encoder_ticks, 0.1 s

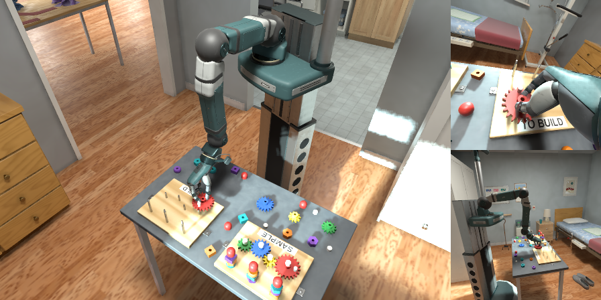R joints -18 73 114 -49 34, 499 178 84, 6 38 -92, 99 -15 0, 8, tips 16 30 124, 16 61 125, 6 45 64. Torso joints 859. Base. Camera 852 863 1020, -42 -61 -67, -82 57 -2
1840,2876,3347,1487,2439,8,16,30,124,16,61,125,6,45,64,859,0,0,2048

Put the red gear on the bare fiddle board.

1842,2877,3297,1534,2437,0,17,43,120,18,49,121,6,45,64,859,0,0,2048
